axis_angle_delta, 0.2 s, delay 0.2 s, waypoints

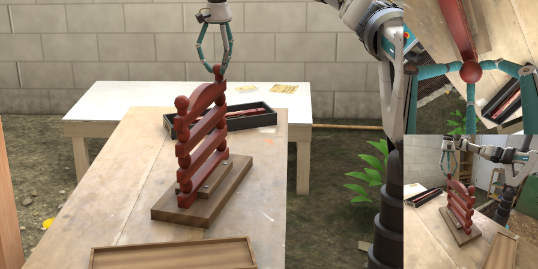R 468 -370 1055, 0 0 -100, 36 -93 0, 31, tips 0 -21 198, 19 11 199, -19 11 199. Base. Camera 494 1457 1612, 2 -92 -39, -100 0 -4

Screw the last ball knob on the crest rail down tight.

position: 0.1 0.0 0.1; rotation: 0.00 0.00 -1.00 34.3; gripper: 2.4; thumb: 0.0 -0.1 0.0; index: 0.1 0.0 0.0; middle: -0.1 0.0 0.0
base: 0.0 0.0 0.0
